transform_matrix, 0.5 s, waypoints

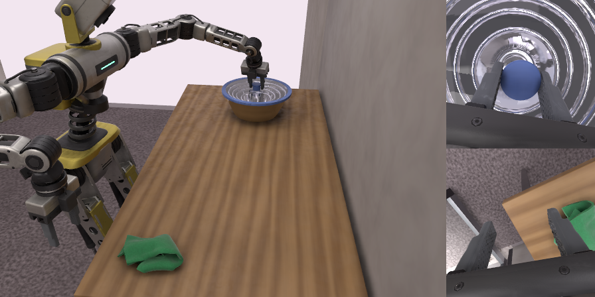R 231 -449 157, 0 0 -100, 4 100 0, 64. L 449 591 136, 3 38 -92, 100 -9 0, 42. Base. Camera 771 -957 767, -25 82 -52, 96 29 0
right matrix: -0.999 0.039 0.000 0.231 0.039 0.999 0.001 -0.449 0.000 0.001 -1.000 0.157; gripper: 0.064
left matrix: 0.083 0.996 0.035 0.449 0.921 -0.090 0.379 0.591 0.381 0.001 -0.925 0.136; gripper: 0.042
base: 0.000 0.000 0.000

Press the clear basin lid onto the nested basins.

right matrix: -0.999 0.038 -0.003 0.232 0.038 0.999 0.000 -0.448 0.003 -0.001 -1.000 0.157
left matrix: 0.085 0.996 0.029 0.449 0.924 -0.089 0.372 0.590 0.373 -0.005 -0.928 0.133; gripper: 0.033
base: 0.000 0.000 -0.001
